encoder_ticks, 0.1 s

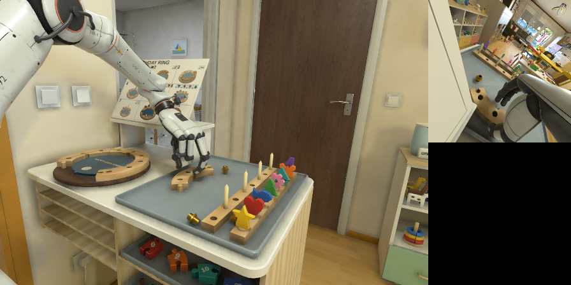R joints -19 38 75 -65 99 88, 690 85 50, 1 0 -100, 0 -100 0, 56, tips 21 28 177, 34 105 178, 10 106 178, -14 57 94, -31 56 85. Torso joints 387. Base. Camera 53 -385 326, 84 49 -24, 51 -86 4
1831,2476,2901,1306,3174,3054,56,21,28,177,34,105,178,10,106,178,-14,57,94,-31,56,85,387,0,0,2048

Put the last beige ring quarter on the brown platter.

1832,2488,2911,1317,3149,3079,56,22,28,177,34,105,178,9,105,178,-14,57,94,-30,56,85,387,0,0,2048
